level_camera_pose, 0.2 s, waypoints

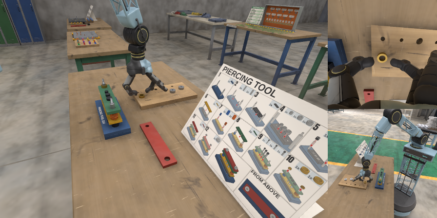R -106 427 816, 3 100 1, 90 -3 43, 40, tips 0 -33 158, 30 125 157, 0 30 160, -30 119 162. Base. Camera 471, 1 54 84, 100 -1 0
R473607454503600501590497543040t500500500i500500500m500500500r500500500 B500500500

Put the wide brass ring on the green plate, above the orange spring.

R474609454503600500590497543040r500504497
